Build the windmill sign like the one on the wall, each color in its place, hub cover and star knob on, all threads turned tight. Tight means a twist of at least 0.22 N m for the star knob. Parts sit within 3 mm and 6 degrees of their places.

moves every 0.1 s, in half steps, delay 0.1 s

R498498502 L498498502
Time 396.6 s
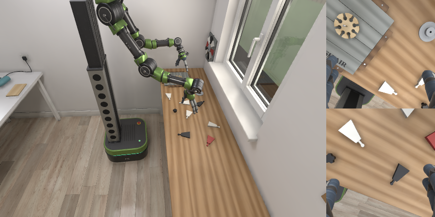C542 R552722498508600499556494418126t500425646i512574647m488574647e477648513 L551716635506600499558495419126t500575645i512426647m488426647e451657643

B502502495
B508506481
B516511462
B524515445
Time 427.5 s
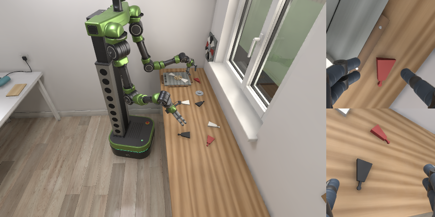C542 R536734474561571465513447416126t500425646i512574647m488574647e442721526 L588750669526596507585474546063t500540645i512460647m488461647e470720648

L572558483489514550500
L542546488492510534500
L517530494495506518500
hold
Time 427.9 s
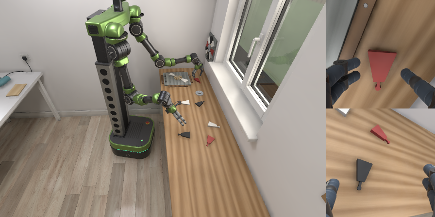C542 R536734474561571465513447416126t500425646i512574647m488574647e442721526 L600759666500600500592500540063t500540645i512460647m488461647e496708650

L500504500499500503500
hold
hold
hold
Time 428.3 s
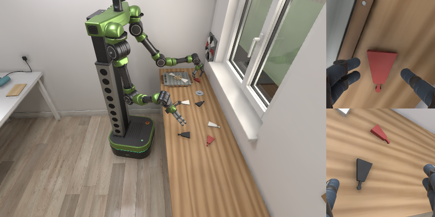C542 R536734474561571465513447416126t500425646i512574647m488574647e442721526 L600760666498600499592502539063t500540645i512460647m488461647e499706651

L498502501
L498506501
L498518501500502500500
L498530501
L498538501
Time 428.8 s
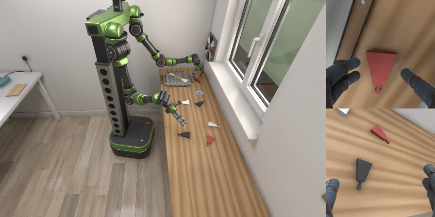C542 R536734474561571465513447416126t500425646i512574647m488574647e442721526 L600762666498600499592502539063t500540645i512460647m488461647e499706651

L498542501t500496500i500504500m500504500
L498534501t500495500i500505500m500505500
L498524501t500495500i500505500m500505500
Lt500495500i500505500m500505500
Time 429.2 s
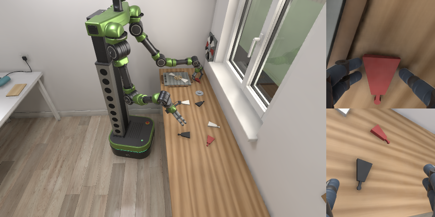C542 R536734474561571465513447416126t500425646i512574647m488574647e442721526 L600768666498600499592502539056t500537645i512464647m488464647e499706651

Lt500495500i500505500m500505500
L496504499t500495500i500506500m500505500
Lt500495500i500506500m500505500
Lt500500501i500501500m500506500
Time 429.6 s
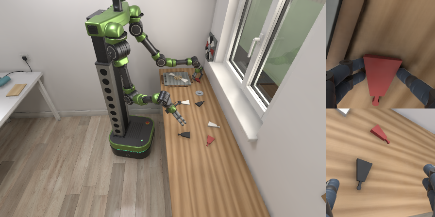C542 R536734474561571465513447416126t500425646i512574647m488574647e442721526 L601769666499600500592501539047t500533645i512469647m488470647e499706651

Lm500506500
Lm500506500
Lt500497499i500503499m500501499
Lt500493499i500506499m500502499
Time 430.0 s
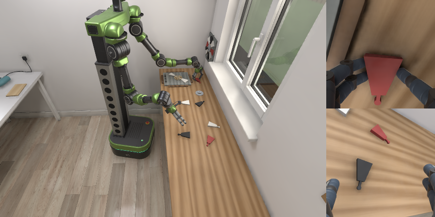C542 R536734474561571465513447416126t500425646i512574647m488574647e442721526 L600768666499600500592501539045t500534646i512469647m488475647e499706651

Lt500490497i500507498m500504498
Lt500489498i500507499m500505499
Lt500491498
Li500507499m500505499
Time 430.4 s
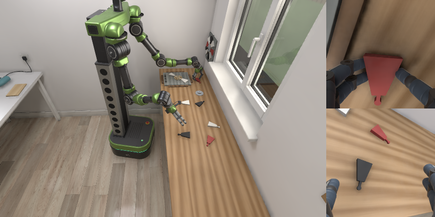C542 R536734474561571465513447416126t500425646i512574647m488574647e442721526 L601769666499600500592501539042t500532645i512470647m488475646e499706651

L496502499
L496498499
L496492499
L494480500500498500500
L492450502500490494500
L489418504501478485500
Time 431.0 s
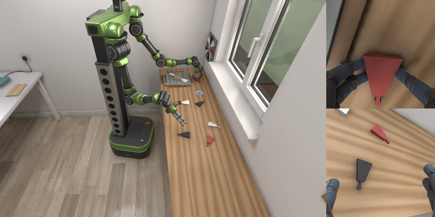C542 R536734474561571465513447416126t500425646i512574647m488574647e442721526 L600767666498600499592502539042t500532645i512470647m488475646e499706651

L481396506503454470500
L471394509500430456500
L462414512496410441500
L458440513488398430500
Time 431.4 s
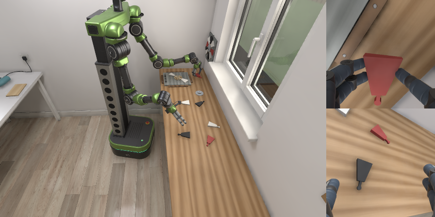C542 R536734474561571465513447416126t500425646i512574647m488574647e442721526 L598753667514599502579488560042t500532645i512470647m488475646e492711649

L457468516477394423500
L457484516468394420500
L457494518458398423500
L457498518449402428500
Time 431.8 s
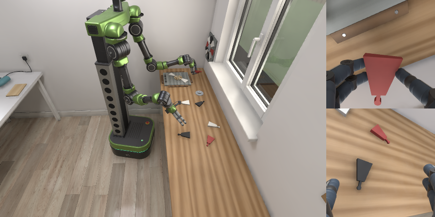C542 R536734474561571465513447416126t500425646i512574647m488574647e442721526 L592747669549587508527476593042t500531645i512470647m488475646e477717646

L460500519439404442500
L460500519431406455500
L461498521424408468500
L460500519421408475500
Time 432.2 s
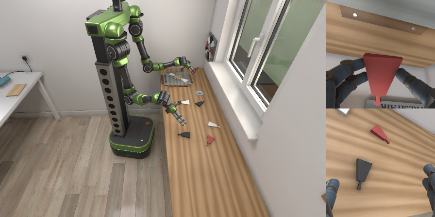C542 R536734474561571465513447416126t500425646i512574647m488574647e442721526 L586747672568572513474507596042t500531645i512470647m488475646e468720646

L460500519418410480500
L460498519417410483500
L460498519417412483500
L460496519419412482500
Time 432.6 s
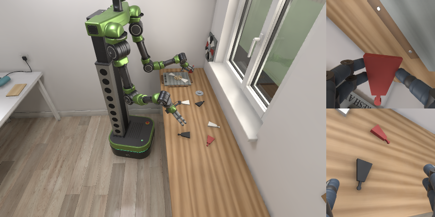C542 R536734474561571465513447416126t500425646i512574647m488574647e442721526 L581747675570570516437548561042t500531645i512470647m488475646e469720647

L460498519419412482500
L460498519418412480500
L460500519418412480500
L460498519417412478500
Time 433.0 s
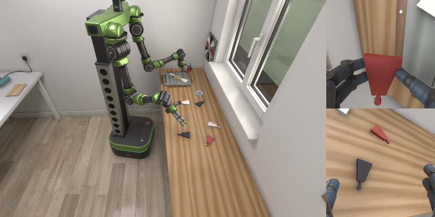C542 R536734474561571465513447416126t500425646i512574647m488574647e442721526 L575747678569570518428568510042t500531645i512470647m488475646e468720650

L458500520417412478500
L460498519419410478500
L460498519419410478500
L459498517419410476500
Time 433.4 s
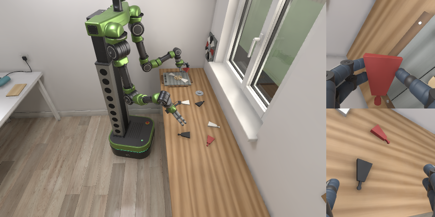C542 R536734474561571465513447416126t500425646i512574647m488574647e442721526 L569747681568570520446567448042t500531645i512470647m488475646e463721651

L457500518418412474500
L459500517418412474500
L459498517418412474500
L460498519417410478500
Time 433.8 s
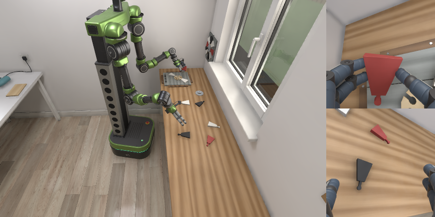C542 R536734474561571465513447416126t500425646i512574647m488574647e442721526 L563747684567571522495534406042t500531645i512470647m488475646e454722649

L460498519417408489500
L462498519416406502500t500492499i500508498
L464496518418404518500
L466496519420402532500
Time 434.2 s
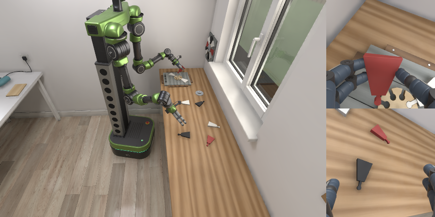C542 R536734474561571465513447416126t500425646i512574647m488574647e442721526 L557747687560577521543492410042t500531645i512470647m488475646e445722645

L468500519426398543500
L470506518432394549500
L472526517443392552500
L472548517452394553500
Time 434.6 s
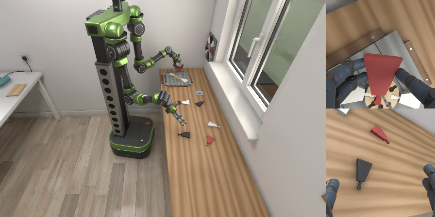C542 R536734474561571465513447416126t500425646i512574647m488574647e442721526 L551748690531594512585478452042t500532645i512470647m488475646e448722647

L477564514467410546500
L482566510478428536500
L487550506489454525500
L492530502
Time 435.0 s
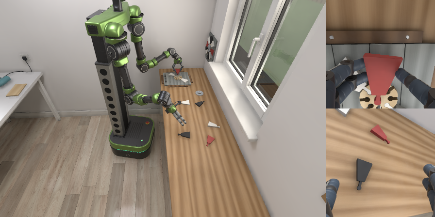C542 R536734474561571465513447416126t500425646i512574647m488574647e442721526 L547758692503600502600497500042t500532645i512470647m488475646e454722650

hold
hold
hold
hold
L498504501498500501500
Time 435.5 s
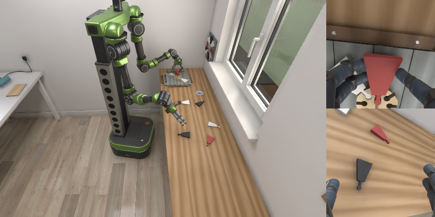C542 R536734474561571465513447416126t500425646i512574647m488574647e442721526 L547760692499600500600501507042t500532645i512470647m488475646e455722650

L498508501
L498510501
L498512501
L498510501
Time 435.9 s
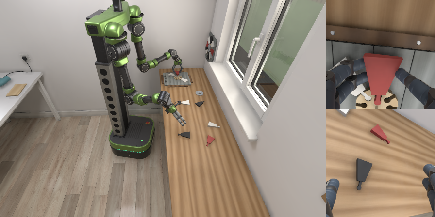C542 R536734474561571465513447416126t500425646i512574647m488574647e442721526 L547761692499600500600501507042t500532645i512470647m488475646e455722650

L497508499
hold
L498504501
hold
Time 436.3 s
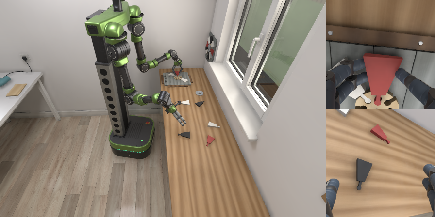C542 R536734474561571465513447416126t500425646i512574647m488574647e442721526 L547763692499600500600501507042t500532645i512470647m488475646e455722650

L499502503
hold
L500500500
L500502500
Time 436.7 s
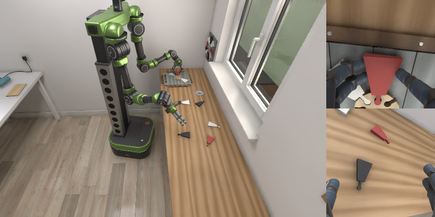C542 R536734474561571465513447416126t500425646i512574647m488574647e442721526 L547763692499600500600501507042t500532645i512470647m488475646e455722650

L499502498
L497502499
hold
hold
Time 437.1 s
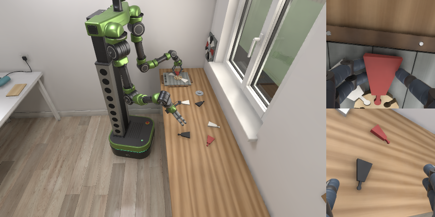C542 R536734474561571465513447416126t500425646i512574647m488574647e442721526 L547764692499600500600501507042t500532645i512470647m488475646e455722650

hold
L498502501
L498504501t500494499i500506499m500504499
Lt500498500i500502500m500501500
L498504501t500501500i500499500m500499500
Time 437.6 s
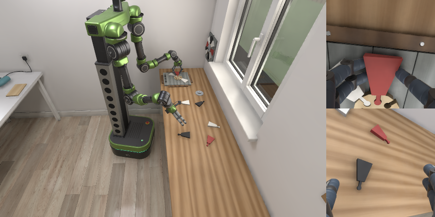C542 R536734474561571465513447416126t500425646i512574647m488574647e442721526 L547764692499600500600501507042t500532645i512470647m488475646e455722650

Lt500502500i500498500m500498500
L498500501t500503500i500497500m500497500
L497486499t500504500i500496500m500496500
L499468496497500499500
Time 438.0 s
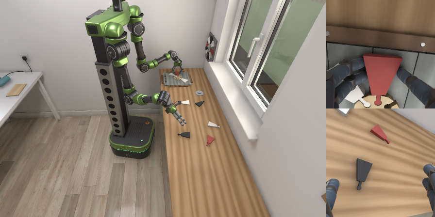C542 R536734474561571465513447416126t500425646i512574647m488574647e442721526 L547765692499600500600501507046t500534645i512468647m488473647e455722650

L500436485496504493500t500501500m500494500
L502412468491512484500t500502500i500497500m500492500
L503406432483526468500t500504500i500495500m500491500
L506418395476540453500
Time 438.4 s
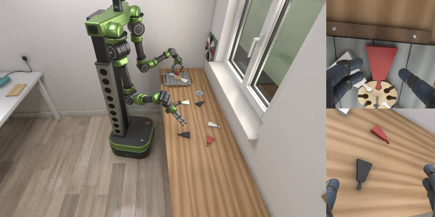C542 R536734474561571465513447416126t500425646i512574647m488574647e442721526 L547756689503600497600497504055t500537645i512464647m488465647e455722650

L508444363474550439500
L512470341473556429500
L512488330477558423500
L515498325483558421500
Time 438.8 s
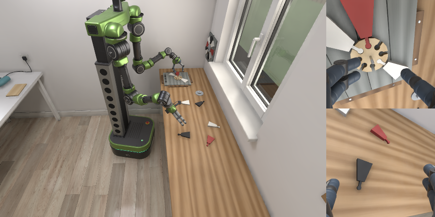C542 R536734474561571465513447416126t500425646i512574647m488574647e442721526 L549747672526595483594471484062t500540645i512461647m488461647e445722645

L515500325494556428500
L516502322506554439500
L518504322516552453500
L520506319527552466500
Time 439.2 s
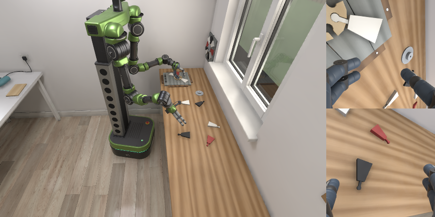C542 R536734474561571465513447416126t500425646i512574647m488574647e442721526 L553746641553577465564436457063t500540645i512461647m488461647e431721640

L521514317538552480500
L523520316547554495500
L522530314554556512500
L526538313562558528500
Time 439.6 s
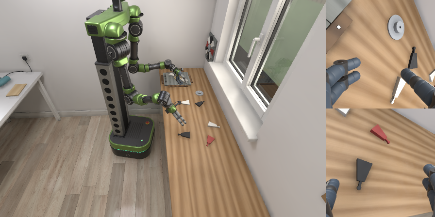C542 R536734474561571465513447416126t500425646i512574647m488574647e442721526 L556749613551579466543442430063t500540645i512461647m488461647e432721645

L526544313565560540500
L527546317566560548500
L525540330559558552500
L521530350550552551500
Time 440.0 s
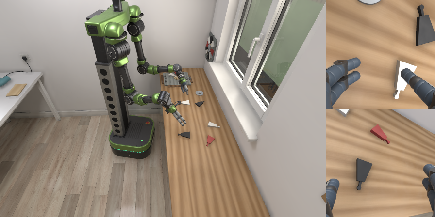C542 R536734474561571465513447416126t500425646i512574647m488574647e442721526 L560757585525595484524478406063t500540645i512461647m488461647e457722642

L514518388536538541500
L508508426524526528500
L502502461513514515500
L499498484504508507500
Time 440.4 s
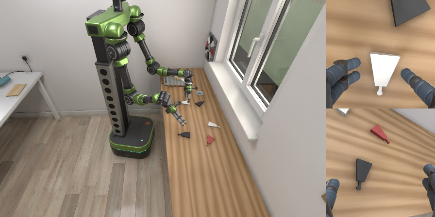C542 R536734474561571465513447416126t500425646i512574647m488574647e442721526 L562761568502600501506501400063t500540645i512461647m488461647e483713627

hold
hold
hold
hold
hold
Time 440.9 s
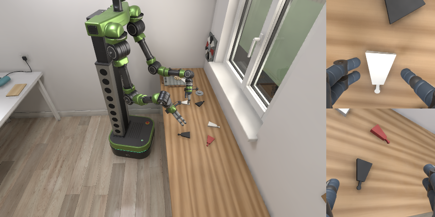C542 R536734474561571465513447416126t500425646i512574647m488574647e442721526 L562760567500600502504502400063t500540645i512461647m488461647e486711624

hold
L499498504
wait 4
L498502501
L496506501
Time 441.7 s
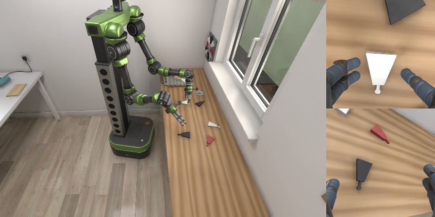C542 R536734474561571465513447416126t500425646i512574647m488574647e442721526 L562760567500600502504502400063t500540645i512461647m488461647e486711624

L494518502
L494530502
L497540503500502500500
L497542503t500496500i500504500m500504500
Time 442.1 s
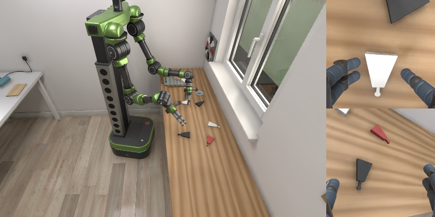C542 R536734474561571465513447416126t500425646i512574647m488574647e442721526 L562763567500600502504502400063t500540645i512461647m488461647e485712625

L499534503t500495500i500505500m500505500
L499522503500500500500t500495500i500505500m500505500
L498512501t500495500i500505500m500505500
Lt500495500i500505500m500505500
